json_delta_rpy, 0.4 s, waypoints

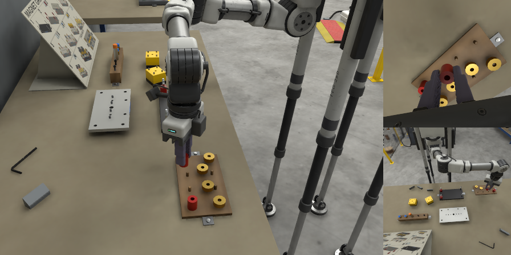R 628 444 85, 0 1 -100, -50 -87 -1, 21. Base. Camera 688 1062 608, -10 -81 -58, -99 11 2

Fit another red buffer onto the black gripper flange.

{"arm": {"position": {"x": 17.9, "y": -147.6, "z": 25.3}, "rotation": {"roll": -0.1, "pitch": 0.2, "yaw": 0.0}, "grip": 0.00}, "base": {"forward": -0.2, "left": -0.2, "turn_left": 0.0}}
